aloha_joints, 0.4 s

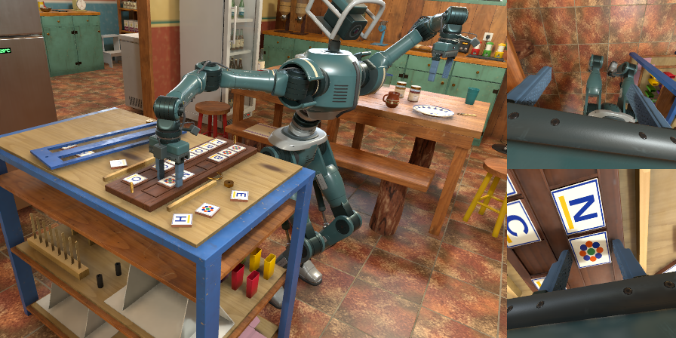R joints 81 123 -90 72 -84 84 23, 67 -749 51, 0 -1 -100, 97 26 -1, 60. L joints 153 49 -119 107 -47 100 -128, 349 228 310, 0 0 -100, 0 -100 0, 110. Torso joints 337. Base. Camera 911 -1235 557, -65 63 -43, 67 74 7
[2.672, 0.850, -2.073, 1.874, -0.819, 1.748, -2.233, 1.00, 1.420, 2.153, -1.573, 1.253, -1.461, 1.467, 0.408, 0.55, 0.337, 0.000, 0.000, 0.000]

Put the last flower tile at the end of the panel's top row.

[2.672, 0.850, -2.074, 1.873, -0.819, 1.748, -2.233, 1.00, 1.392, 2.155, -1.516, 1.259, -1.458, 1.503, 0.416, 0.55, 0.337, 0.000, 0.000, 0.000]
